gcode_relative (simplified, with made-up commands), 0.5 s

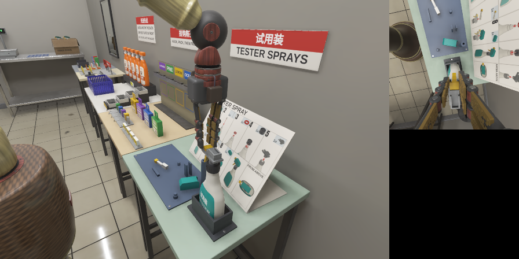R 587 -278 257, 0 0 -100, 99 -14 0, 21. Camera 297 -689 548, 47 76 -46, 85 -53 0

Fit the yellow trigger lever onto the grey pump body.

G91 G1 X0.1 Y-0.3 Z0.0 A0.0 B0.0 C0.0 S33.6
